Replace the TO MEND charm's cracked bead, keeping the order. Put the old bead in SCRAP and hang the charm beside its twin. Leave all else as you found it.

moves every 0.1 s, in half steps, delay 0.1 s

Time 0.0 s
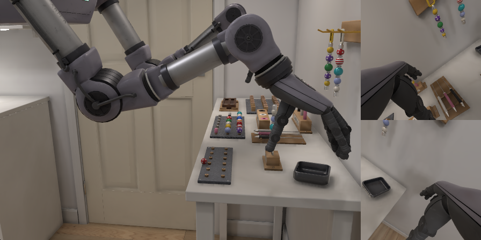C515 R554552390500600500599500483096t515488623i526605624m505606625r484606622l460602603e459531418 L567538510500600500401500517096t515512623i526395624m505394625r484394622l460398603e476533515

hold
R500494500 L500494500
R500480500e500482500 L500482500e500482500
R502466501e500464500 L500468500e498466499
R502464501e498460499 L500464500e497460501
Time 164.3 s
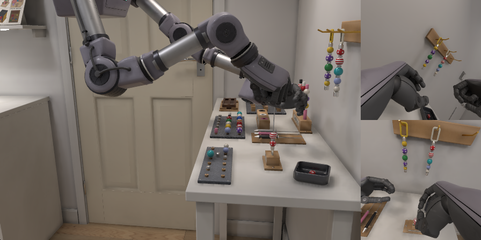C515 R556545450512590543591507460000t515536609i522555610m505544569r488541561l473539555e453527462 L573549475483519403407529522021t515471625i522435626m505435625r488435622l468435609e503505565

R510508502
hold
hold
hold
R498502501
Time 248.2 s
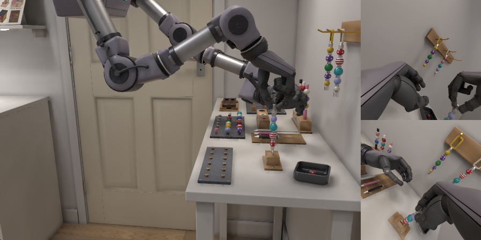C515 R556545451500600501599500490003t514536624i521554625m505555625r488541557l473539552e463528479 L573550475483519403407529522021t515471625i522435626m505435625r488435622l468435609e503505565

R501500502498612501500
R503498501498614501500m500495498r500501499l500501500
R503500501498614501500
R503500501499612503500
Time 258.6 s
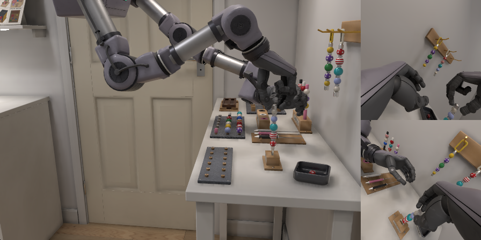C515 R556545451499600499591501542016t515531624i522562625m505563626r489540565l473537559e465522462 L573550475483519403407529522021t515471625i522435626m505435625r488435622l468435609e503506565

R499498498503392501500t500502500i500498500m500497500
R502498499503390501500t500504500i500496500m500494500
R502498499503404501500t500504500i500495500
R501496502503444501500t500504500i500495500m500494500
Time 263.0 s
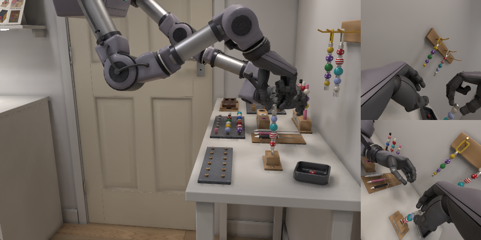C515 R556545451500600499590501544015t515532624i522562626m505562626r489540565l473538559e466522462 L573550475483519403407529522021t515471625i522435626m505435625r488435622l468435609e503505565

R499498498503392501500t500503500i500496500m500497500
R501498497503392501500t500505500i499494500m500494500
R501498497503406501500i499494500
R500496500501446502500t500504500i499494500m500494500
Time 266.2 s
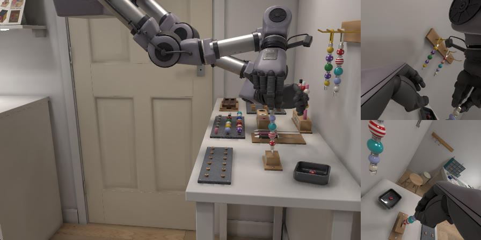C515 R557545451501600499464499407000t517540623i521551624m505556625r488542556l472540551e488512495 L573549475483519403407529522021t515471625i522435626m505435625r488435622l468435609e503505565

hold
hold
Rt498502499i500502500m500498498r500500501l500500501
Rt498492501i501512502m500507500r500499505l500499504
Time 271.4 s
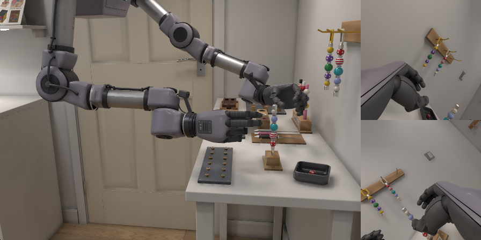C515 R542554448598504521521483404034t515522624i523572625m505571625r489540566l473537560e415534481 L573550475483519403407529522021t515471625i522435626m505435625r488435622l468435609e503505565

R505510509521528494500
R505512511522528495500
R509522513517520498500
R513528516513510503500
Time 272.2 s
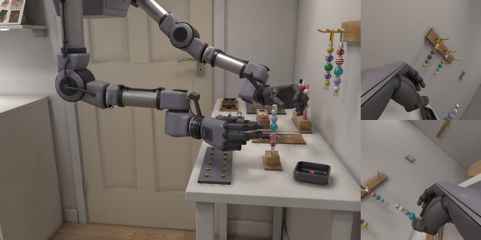C515 R545560451600500500500500400034t515522624i523572625m505571625r489540566l473537560e422535492 L573550475483519403407529522021t515471625i522435626m505435625r488435622l468435609e504505565

R521500498
R542500499
R546498499
R536500500
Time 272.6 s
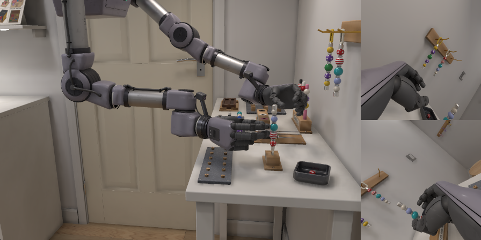C515 R552559451600500501501500400034t515522624i523572625m505571625r489540566l473537560e428536491 L574549475483519403407530522021t515471625i522435626m505435625r488435622l468435609e503505565

R522502500
R512502501
R504500500
hold
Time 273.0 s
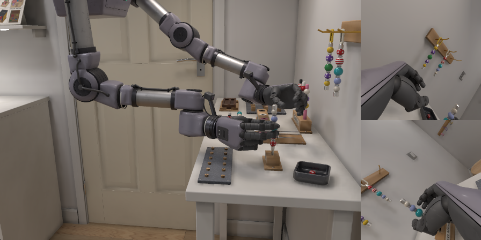C515 R555560451600500501501500400034t515522624i523572625m505571625r489540566l473537560e432536491 L573550475483519403407529522021t515471625i522435626m505435625r488435622l468435609e504505565

hold
Rt500502500i500498500m500498500
Rt500505500i500495500m500495500
Rm500495500
Rt500504500i500495500m500495500
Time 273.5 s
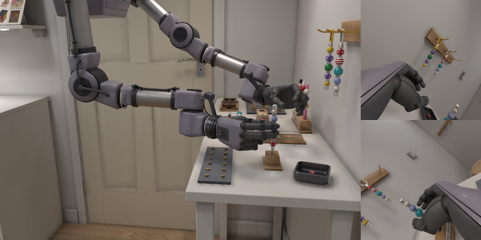C515 R555560451600500501501500400026t515526624i522568625m505567625r489540566l473537560e432536491 L573550475483519403407529522021t515471625i522435626m505435625r488435622l468435609e504505565

Rt500504500i500495500m500495500
Rt500504500i500495500m500495500
Rt500504500i499495500m500495500
Rt500504500i499495500m500495500
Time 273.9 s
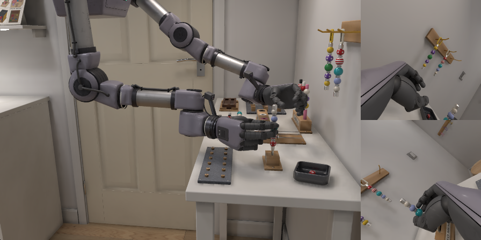C515 R555560451600500501501500400016t515530624i522562625m505561625r489540566l473537560e432536491 L573549475483519403407529522021t515471625i522435626m505435625r488435622l468435609e504505565

Rt500504500i499494500m500495500
Rt500501500i500498500m500499500
Rt500505499i500498499m500498499l500500499
Rt501510497i500496498m500496497r500500497l500500497
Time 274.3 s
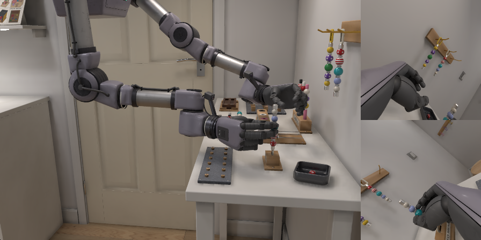C515 R555560451600500501501500400014t515530625i522559626m505560626r489540566l473537560e432536491 L573549475483519403407529522021t515471625i522435626m505435625r488435622l468435609e504505565

Ri500496498m500496498
Rt501510497i500495498m500495498r500500497l500500497
Rr500500497l500500498
Rt500509498l500500498
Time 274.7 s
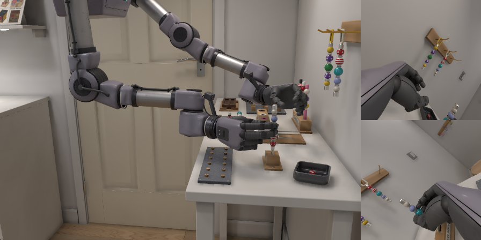C515 R555560451600500501501500400012t515532624i522559625m505560625r489540562l473537556e432536491 L573550475483519403407529522021t515471625i522435626m505435625r488435622l468435609e504505565

Rr500500497l500500498
hold
R500496500i500495499r500501497l500501498
R500490500
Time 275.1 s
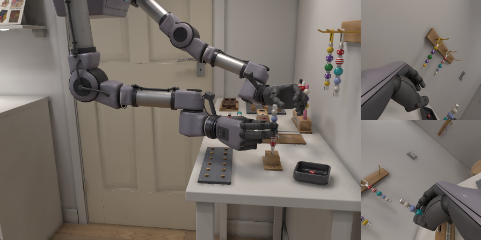C515 R555559451600500501501500400012t515532625i521559625m505559625r489540559l473538554e432536491 L573550475483519403407529522021t515471625i522435626m505435625r488435622l468435609e504505565

R500480500
R500472500r500501499l500501499
R500466500
R500464500
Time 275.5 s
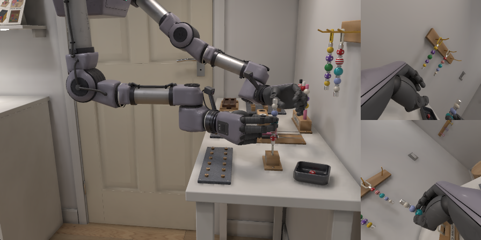C515 R555554451600500500500500400012t515532625i521559626m505559625r488542557l473539552e430536489 L573550475483519403407529522021t515471625i522435626m505435625r488435622l468435609e504505565

R500470500t501510497r500501499l500501499
R500480500
R500488500
hold
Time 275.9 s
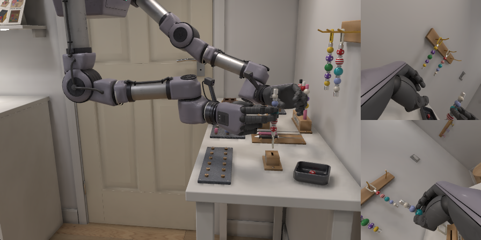C515 R555549451600500500500500400012t515532624i521559626m505560626r488543556l472540551e428536488 L573550475483519403407529522021t515471625i522435626m505435625r488435622l468435609e504505565

hold
hold
R500490496483500502500
R497478490469500505500
R496474488462500506500
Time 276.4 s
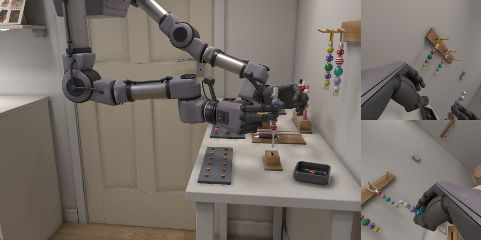C515 R555548450600501501501492400012t515532624i521559626m505559626r488543556l472540551e428536488 L573550475483519403407529522021t515471625i522435626m505435625r488435622l468435609e504505565

R496474488461500507500
R497474490462500506500t502510497
R496474488462500506500
R498474487462500506500
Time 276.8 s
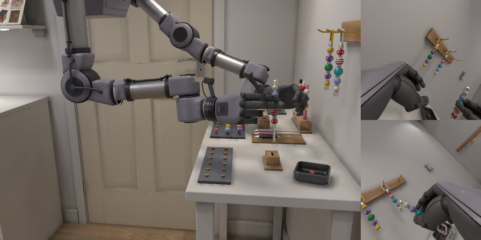C515 R554542447600507500502461408012t515532624i521559626m505559626r488543556l472540551e427536487 L573550475483519403407529522021t515471625i522435626m505435625r488435622l468435609e504505565

R499474489464502505500
R499474489462502504500
R499476489462500504500
R499478489462500506500t501511497i500494498m500494498
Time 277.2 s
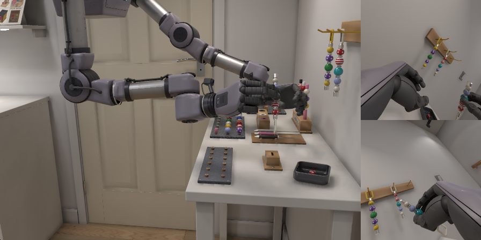C515 R554537445599511497504440420012t515532624i521559626m505559626r488543556l472540551e427536486 L573550475483519403407529522021t515471625i522435626m505435625r488435622l468435609e504505565

R499478489462500506500t501512497
R499478489462500506500t501511497
R501478488462500506500
R501480488462500506500t501512496
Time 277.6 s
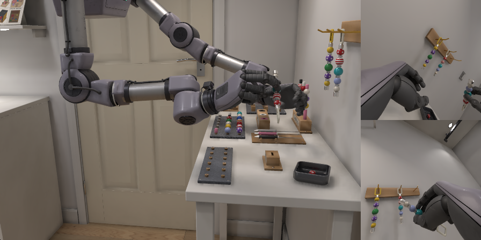C515 R553533443599515494508421440012t515532624i521559625m505559626r488543556l472540551e427535483 L573550475483519403407529522021t515471625i522435626m505435625r488435622l468435609e504505565

R501482488462500506500t501513496m500494497
R502482490464500505500
R503482489463500503500
R505484488462500504500
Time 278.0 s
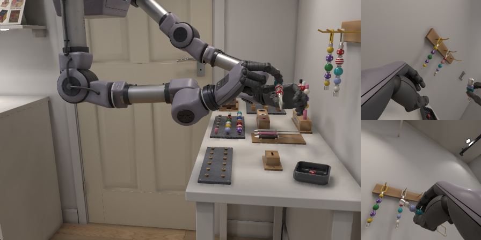C515 R554529440598517489512408464012t515532624i521559625m505559625r488543556l472540551e428535478 L573550475483519403407529522021t515471625i522435626m505435625r488435622l468435609e504505565

R505486488462500506500
R505486488462500506500
R505486488462500506500
R505488488462500506500
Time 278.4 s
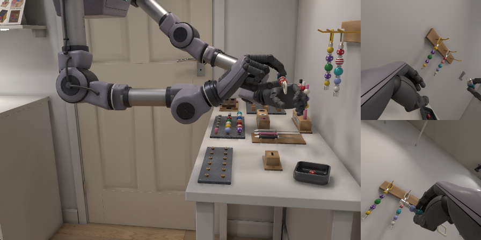C515 R555525437597518484517402495012t515532624i521559625m505559625r488543556l472540551e429534472 L573550475483519403407529522021t515471625i522435626m505435625r488435622l468435609e504505565

R505490488464500505500
R507490487464500505500
R509490486462500506500
R509492486462500506500
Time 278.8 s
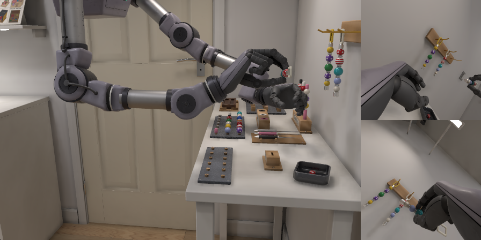C515 R556523435596517479521404518012t515532624i521559625m505559625r488543556l472540551e430532466 L573550475483519403407529522021t515471625i522435626m505435625r488435622l468435609e504505565

R509494486462500506500
R510494488462500506500
R511494487462500506500
R511496487462500506500
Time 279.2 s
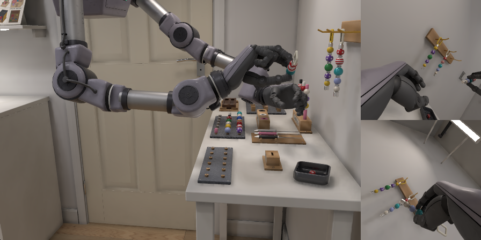C515 R558522432595515474525414544012t515532624i521559625m505559625r488543556l472540551e432530460 L573550475483519403407529522021t515471625i522435626m505435625r488435622l468435609e503505565

R511498487462500506500
R513496486462498506500
R513496486463498508500
R513500486463500508500
